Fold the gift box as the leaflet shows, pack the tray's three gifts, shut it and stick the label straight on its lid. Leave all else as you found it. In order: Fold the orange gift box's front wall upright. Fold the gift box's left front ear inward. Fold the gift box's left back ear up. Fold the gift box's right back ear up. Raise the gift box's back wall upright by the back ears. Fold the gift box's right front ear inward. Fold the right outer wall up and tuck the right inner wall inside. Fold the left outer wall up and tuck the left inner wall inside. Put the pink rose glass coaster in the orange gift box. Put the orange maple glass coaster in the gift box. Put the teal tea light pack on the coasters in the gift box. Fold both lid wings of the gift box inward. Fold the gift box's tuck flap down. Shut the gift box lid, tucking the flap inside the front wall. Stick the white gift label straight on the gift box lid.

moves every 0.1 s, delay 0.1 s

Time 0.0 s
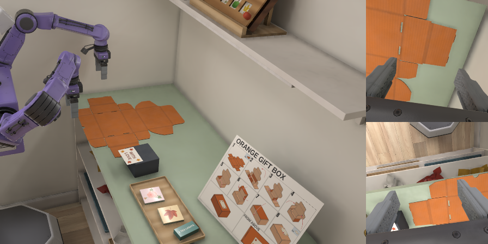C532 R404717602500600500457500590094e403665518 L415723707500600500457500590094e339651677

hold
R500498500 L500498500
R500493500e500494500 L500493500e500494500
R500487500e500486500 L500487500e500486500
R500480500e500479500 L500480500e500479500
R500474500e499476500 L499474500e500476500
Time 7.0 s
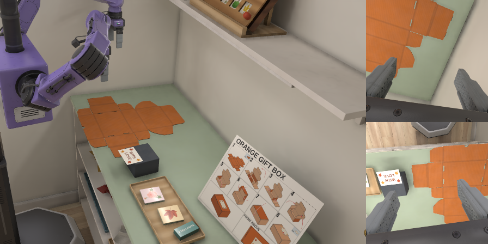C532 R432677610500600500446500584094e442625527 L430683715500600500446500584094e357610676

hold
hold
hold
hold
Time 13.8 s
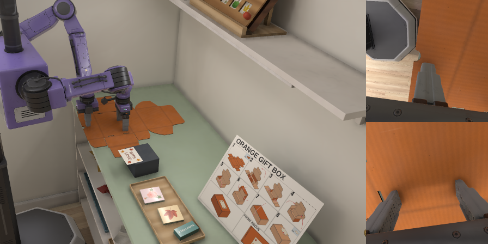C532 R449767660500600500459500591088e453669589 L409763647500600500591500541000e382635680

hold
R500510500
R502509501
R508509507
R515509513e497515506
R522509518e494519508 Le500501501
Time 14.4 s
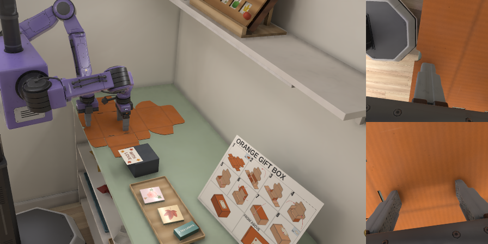C532 R451767661500600500459500591088e452670590 L409762647500600500591500541000e382636680

R524509520e493520509 L502502502
R525509520 L502507502
R522509517 L501512501
R516509511 L501514500
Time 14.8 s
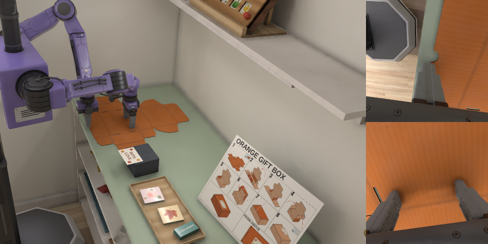C532 R458767668500600500459500591088e450675594 L409764647500600500591500541000e384637680

L503513501
L502511501e505507498
L502508501e503506499
L502505501e502504499
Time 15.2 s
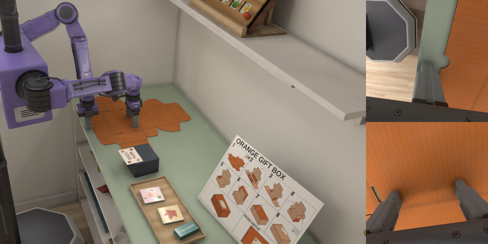C532 R460767669500600500459500591088e449676595 L409768647500600500591500541000e385639678

Le501502499
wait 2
Le500506508
Le496515523
Le492524536
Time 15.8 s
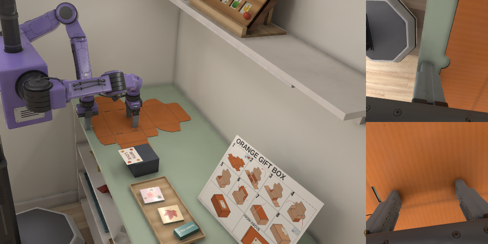C532 R460767669500600500459500591088e449677595 L409768647500600500591500541000e385641682

Le489531542
Le487534541
Le485538539
R502511500 L508503501500499500500e490531525
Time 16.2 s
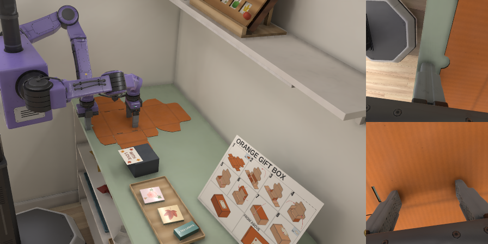C532 R460767669500600500459500591088e449676595 L409768647500600500591500541000e381652697

R500513499 L514502502500498500500e497519510
R500514499 L517502503500498500500e500509503
L516502504e501505500
L512500504501499496500
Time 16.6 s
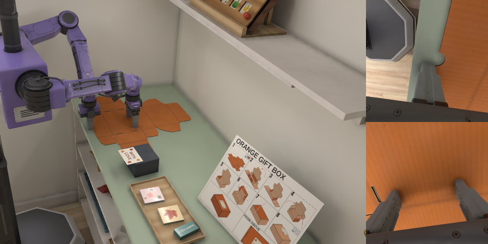C532 R460767669500600500459500591088e449676595 L412768647499600500591500542000e380657700

L511498504504499491500
L510495505507500486500
L509492505509500483500
R499514499 L510488505510500480500e503483489
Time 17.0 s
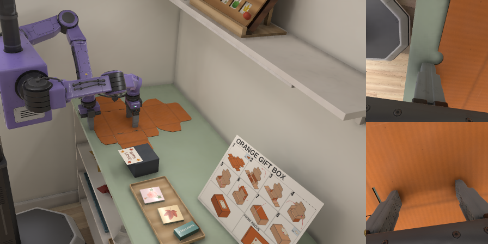C532 R460767669500600500459500591088e449677595 L413767648510599505590489543000e380653697

L511485505511500480500e504486489
L513482506510500481500
L516480508508500483500
L519480509506500488500
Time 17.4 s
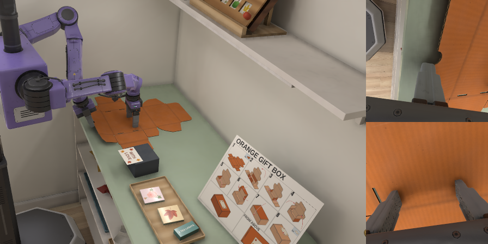C532 R460767669501600500459500591087e449677595 L415761648533593516584463540000e381648694

L520481510
L500492509
L475505508
L462523516e495515515
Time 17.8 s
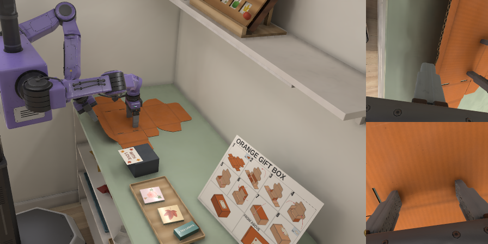C532 R460767669501600500459500591087e449676595 L417756651540589520580455539000e379645694

L467533524e494525521
L488530526
L507518520
L516499512
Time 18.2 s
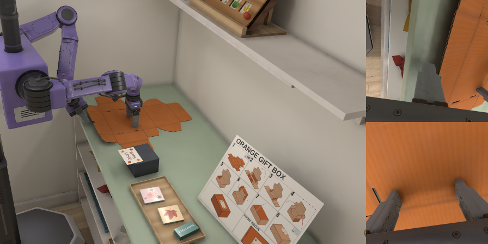C532 R460767669501600500459500591087e449676594 L407766659541589520580455539000e378652700

L516485508
L515476508
L519476510
L520479516500500499500
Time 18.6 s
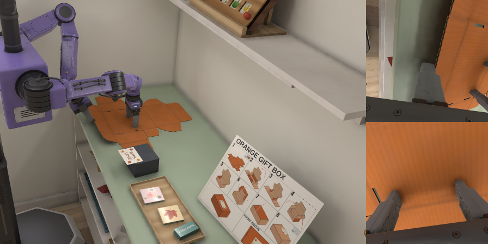C532 R460767669501600500459500591087e449676595 L412760661540589520581455539000e374644700

L520483522501500498500
L517487534502500497500
L512491544502500496500
L511495545501500499500
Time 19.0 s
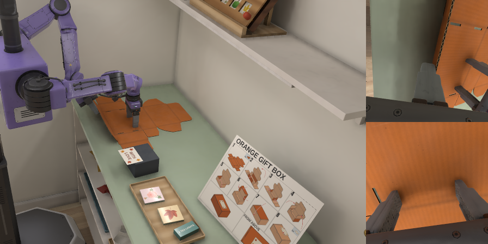C532 R460767669501600500459500591087e449676595 L418754669543588520580453538000e367639704

L512498541499499502500
L516502533498499505500
L519506528498499505500
L521510522498500504500
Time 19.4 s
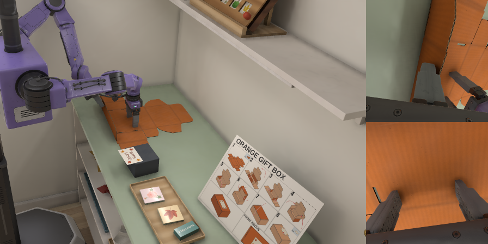C532 R460767669501600500459500591087e449676595 L422754682540590519581456538000e364637705

L520514517
L517515512
L513514508
L508510505
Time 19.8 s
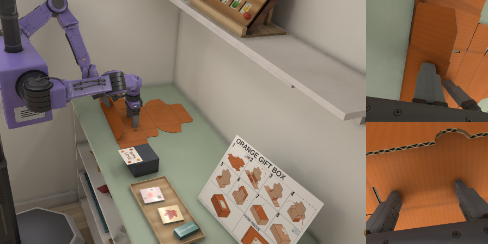C532 R460767669501600500459500591087e449676595 L429758687538591517582458539000e367640704

hold
L493495496500499502500
L480484488498499505500
L463484486496500508500e482475496
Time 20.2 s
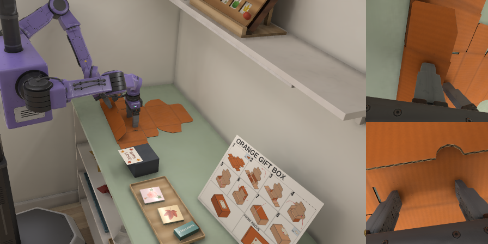C532 R460767669501600500459500591087e449676595 L428757687537591518582459539000e366637703

L451493491495500510500e476481503
L447504499494497510500
L450510504492494509500
L464514509490489508500
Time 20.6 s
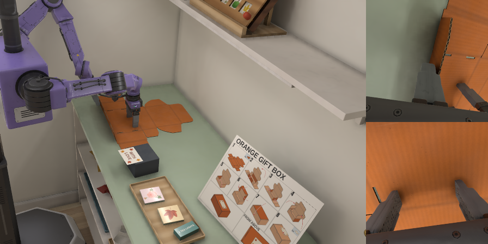C532 R460767669501600500459500591087e449676595 L410755685527596513585470543000e357632706

L478516513489485506500
R502501501500500500500 L500502501500500501500
L499502501
hold
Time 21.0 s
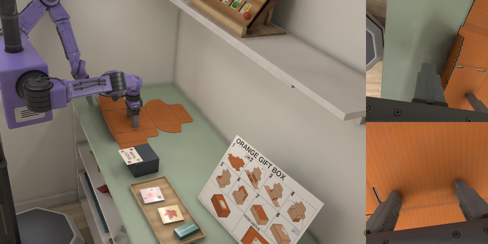C532 R460767669501600500459500591088e449676595 L406756685523597511585474546000e356633707

R500502500
hold
L500498499
R500504500 L499487491
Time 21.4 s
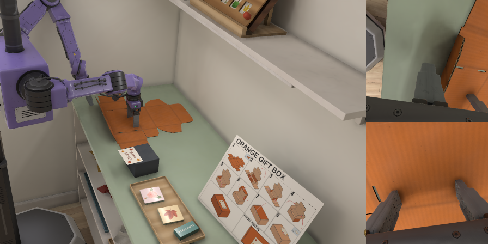C532 R461767670501600500459500591088e449676595 L406756685523597511585475546000e356632706

R500507500 L498473484500499500500
R500508500 L499460485500495502500e486468479
R498510499 L502454493500491505500e480468479
R490510497 L504451501500487508500e476474484
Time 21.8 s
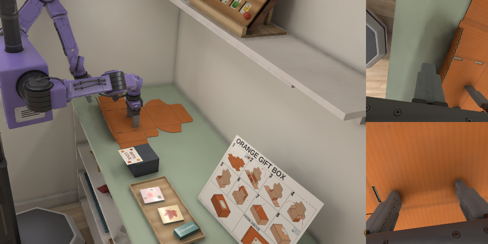C532 R461767670501600500459500591088e448676595 L405745681522597512583475549000e351622700

R480510494 L505450505500485509500e476481489
R470510491 L505449506500484510500e478485491
R465510490 L504448506500484510500e483487491
R465511490 L504451506500485509500
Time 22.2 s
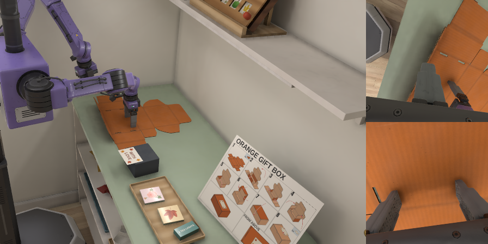C532 R455767668502600501459500591088e450673594 L407726682508598516575483564000e343615696

R466511490 L504455505499486508500
R468511491e500498500 L504463505499488507500e496494492
R471509491 L503470504500491506500e498493490
R502500501500500500500 L500506500500502499500e501501501
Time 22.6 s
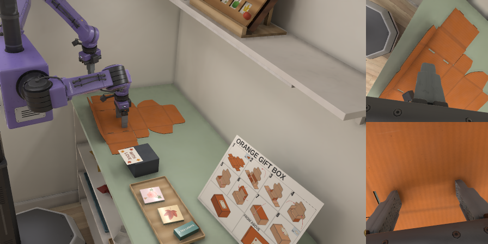C532 R447767666502600501459500591088e450670594 L408710684496599516564490576000e340612693

hold
hold
L500501501
hold
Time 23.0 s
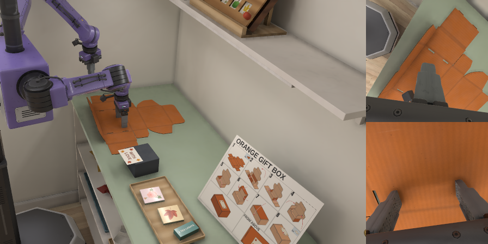C532 R447767667502600501459500591088e450670594 L407713684499599516566489574000e340613694

R500498499
R501483498
R502467494
R503457484500501500500e511467479
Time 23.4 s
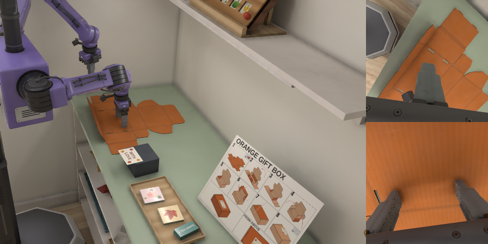C532 R447764666502600501459500591088e451665592 L408713684499599516566489574000e340613694

R503456473500502501500e514465470
R505458464499503501500e515466463
R505462460e513468460
R505466460499502501500e510472460
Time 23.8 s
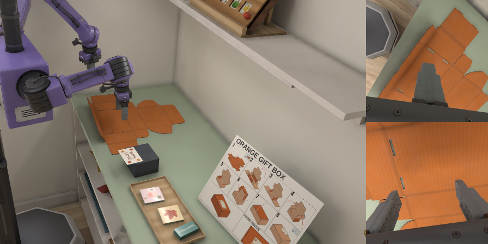C532 R449748656502600501461500592088e455652579 L407713684499599516566489574000e340613694

R505470463499502501500e507476462
R504474469499502501500e505481467 L500500500
R503480476499502501500e503486474
R501488485
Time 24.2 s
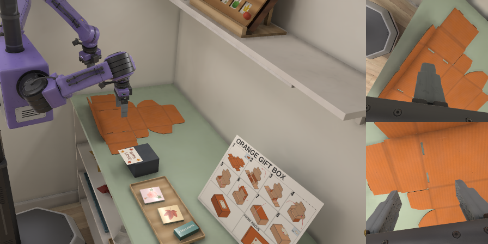C532 R450736643501600501463499593088e457645566 L407713683499599516566489574000e340613694

hold
R500499499
hold
hold
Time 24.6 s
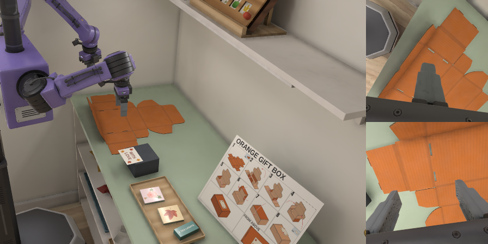C532 R450734641500600500464500593088e457644565 L408713684499599516566489574000e340613694

hold
Le503491485
Le506483469
Le509480459
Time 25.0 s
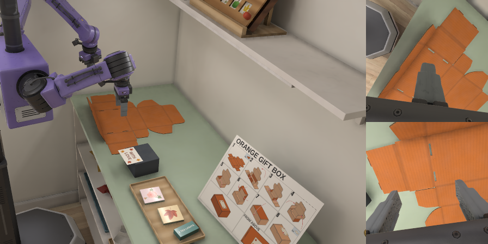C532 R450734641500600500464500593088e457644565 L407713684498599516566489574000e341610689

Le509483458
Le510486458
Le509490462
hold
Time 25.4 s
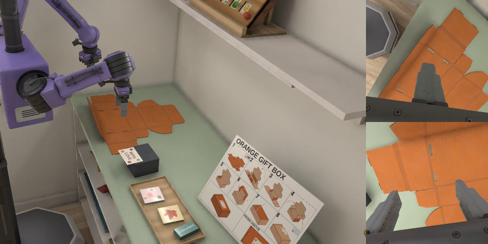C532 R450734640500600500464500593088e457644565 L408713683499599516566489574000e344604673

hold
hold
hold
B499500498
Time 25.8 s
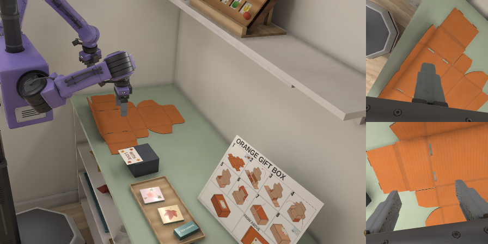C532 R450734641500600500464500593088e457644565 L408713684499599516566489574000e345604671

B497500490
B494500477
R500500498 B490500464
L500499498 B487501453
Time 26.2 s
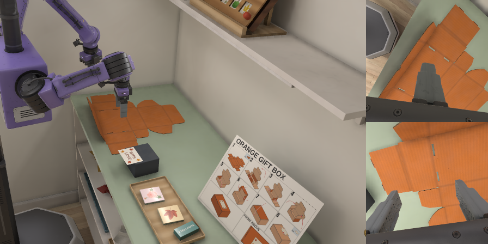C532 R451735635500600500468500595088e453644557 L410713680499599516569489571000e347604670

L500499498 B484501443
L500499498 B482501435
L500500499 B481501430
R499499499 B479502425
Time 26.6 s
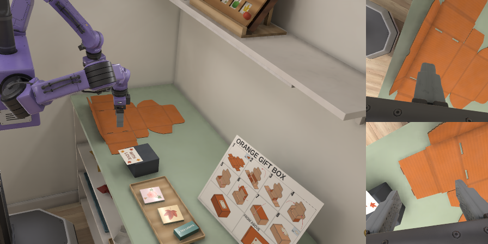C532 R450735612500600500486500599088e438644533 L418713663502599516581489558000e355604664

R500500499 B478502423
B478502424
B480502427
B481501431
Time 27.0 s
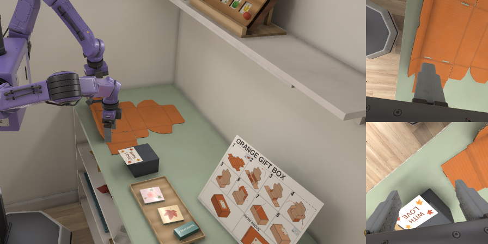C532 R443735582500600500509500600088e413644509 L424713639506599515592489538000e363604655

B482501437
B484501444
B487501453
R500499501 B490501465
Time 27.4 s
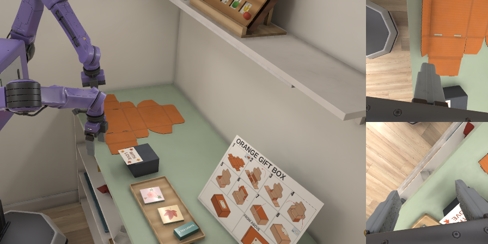C532 R433735561500600500527500596088e391644495 L425713620508599514597489520000e367604648

R501500502 B494501478
L501501502 B498500490
L501501503 B502500493
B509500484
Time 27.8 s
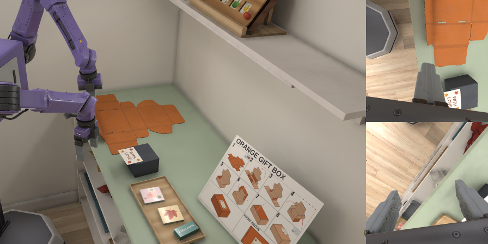C532 R429734555500600500533500595088e386644492 L424713615509599513598489514000e369604646

B516500470
L502500497 B523499456
B529499444
R501501498 B535498436
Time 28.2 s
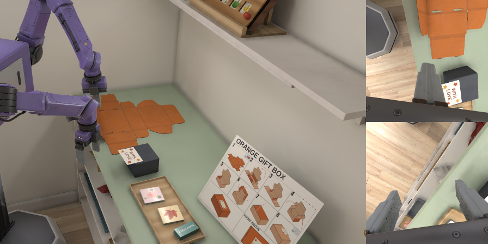C532 R433734543500600500542500591088e383644483 L434713603510599512599489505000e384604638

B539498430
R500500499 L500500499 B541497425
B542497422
B542497423
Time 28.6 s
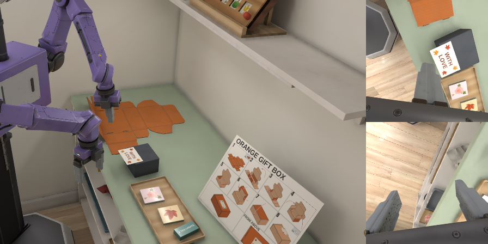C532 R438735515500600500560500580088e376644467 L452713574512599509598489484000e411604618

B540497426
B537497431
B534498439
B529498450
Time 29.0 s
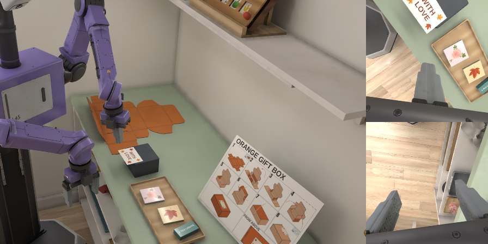C532 R436735487500600500576500565088e366644453 L462713541514599507592489463000e431604594

B522499460
B515499473
R499499503 L499499503 B508499487
B502499499
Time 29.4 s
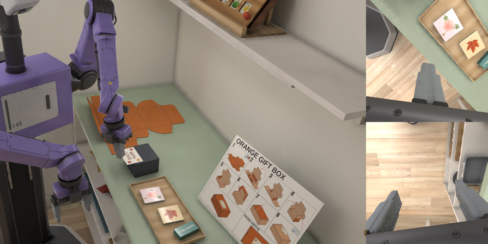C532 R433735473500600500582500557088e361644448 L465713524515599505588489453000e438604582

R500499503 B499499509
B499499517
B500499524
L501500500 B500499530
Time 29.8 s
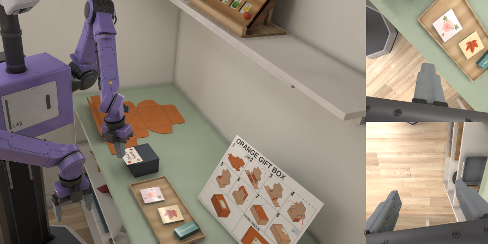C532 R436734476500600500580500559088e366644449 L466713528515599505589489456000e437604586

R501500500 B500499537
L500500502500499500500 B500499544
R501499502 B500499551
B500499556
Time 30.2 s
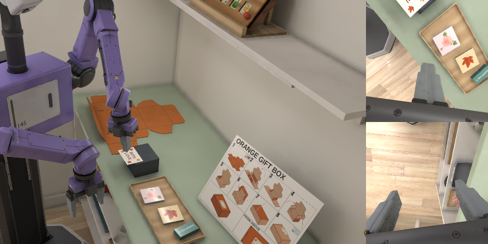C532 R446735485500600500573500569088e381644451 L470713541514599507594489468000e434604596

B501499561
B501499566
B500499572
L500500501 B500499575
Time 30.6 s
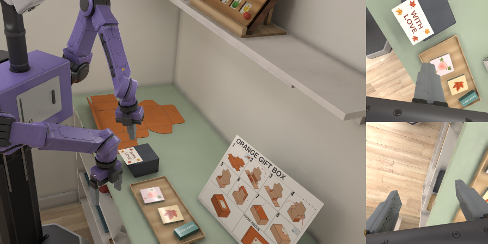C532 R460735503500600500558500581088e404644457 L473713562512599510598489486000e426604610

B500499578
B500499580
B501499582
B501499583
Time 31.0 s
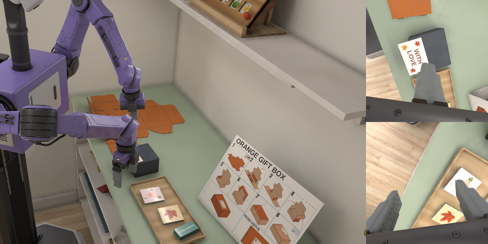C532 R472735528500600500538500593088e428644470 L470713589510599512599489510000e414604624

B501499585
B500499585
B501499583
B501499581
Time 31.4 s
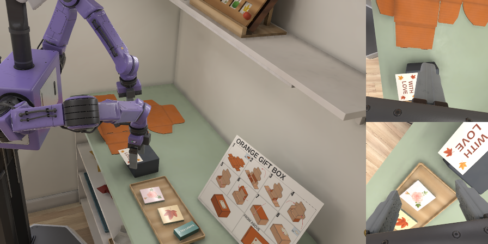C532 R478735557500600500513500599088e450644490 L461713615506599515593489535000e397604635

B501499579
R500500500 B500499577
B501499572
B501499568
